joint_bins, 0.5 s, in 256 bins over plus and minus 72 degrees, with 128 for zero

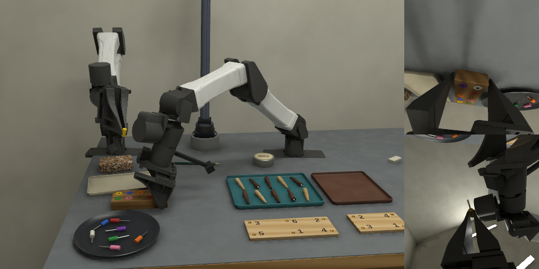R joints 8 -23 151 -37 66 -9, 424 -181 197, 84 54 -2, -54 83 -15, 9. L joints 46 54 50 58 77 -34, 415 -92 15, 5 -38 -92, 99 13 -1, 75. Camera 1370 57 517, -94 -5 -33, -5 100 -1

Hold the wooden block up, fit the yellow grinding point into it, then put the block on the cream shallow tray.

128 128 128 128 128 128 0 128 128 128 128 128 127 169
